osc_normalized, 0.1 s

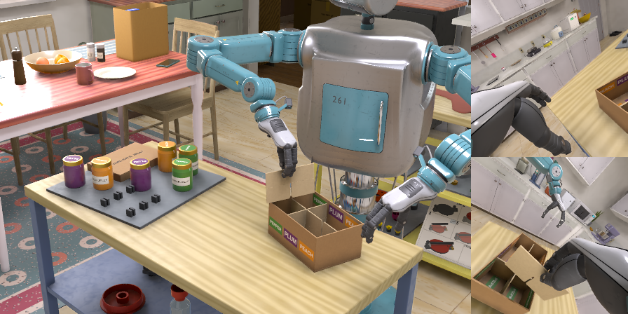R 509 -48 191, 2 12 -99, 63 77 10, 0, tips 16 40 124, 21 54 125, 5 54 125. L 647 244 172, -3 -27 -96, -87 47 -11, 84, tips 15 3 124, 21 -96 125, 4 -96 125. Base. Camera 1831 510 854, -81 -43 -40, -47 88 1

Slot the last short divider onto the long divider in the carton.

[0.006, 0.146, -0.001, 0.003, 0.006, 0.030, 1.00, 0.000, 0.000, 0.000, 0.000, 0.000, 0.000, 0.000, 0.000, 0.000, 0.000, 0.000, 0.000, 0.000, 0.000, 0.000, -0.74, 0.000, 0.000, 0.000, 0.000, 0.000, 0.000, 0.000, 0.000, 0.000, 0.000, 0.000, 0.000]
